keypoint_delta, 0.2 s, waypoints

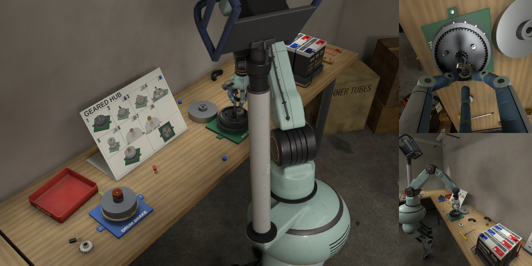R 167 1020 1459, 0 100 1, -11 -1 99, 28, tips 0 -22 146, 19 11 147, -19 11 146. Base. Camera 1133, -1 63 77, 100 1 0

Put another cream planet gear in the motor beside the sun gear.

R507481507500500493500500502t500499500i501500500m499500500 B500500500
